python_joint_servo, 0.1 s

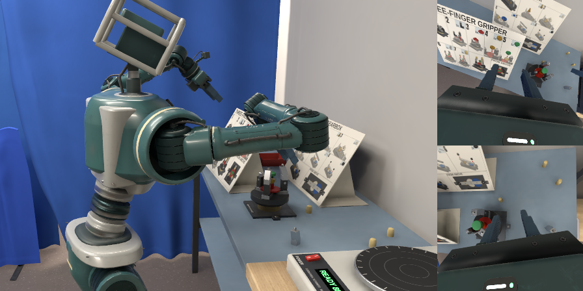R joints 99 31 -89 114 -117 92 88, 500 -89 221, 59 -6 -80, -10 -99 0, 45. L joints 115 75 -77 125 -93 82 43, 442 280 366, 70 -13 -70, -17 -99 1, 50. Torso joints 403. Base. Camera -377 -1155 580, 49 84 -23, 87 -50 3
right.servo_j([1.729, 0.540, -1.546, 1.990, -2.043, 1.600, 1.534])
right.gripper.move(0.045)
left.servo_j([2.003, 1.304, -1.340, 2.185, -1.625, 1.437, 0.756])
left.gripper.move(0.050)
torso.move(0.403)
base.move(0.000, 0.000, 0.000)

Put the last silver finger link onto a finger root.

right.servo_j([1.716, 0.764, -1.515, 2.165, -1.989, 1.544, 1.398])
left.servo_j([2.004, 1.303, -1.340, 2.184, -1.625, 1.438, 0.757])
